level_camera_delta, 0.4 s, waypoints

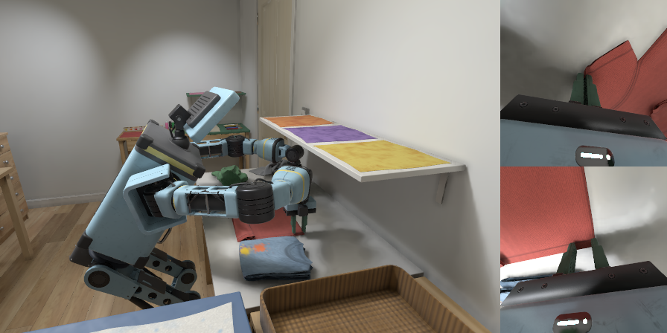R 175 575 937, 1 100 0, 98 -1 17, 28. L 204 584 1268, 1 100 0, -91 1 -41, 4. Base. Camera 598, 0 33 95, 100 1 0

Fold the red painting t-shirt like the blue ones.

R502505500 L500503500500500500503 B500500500
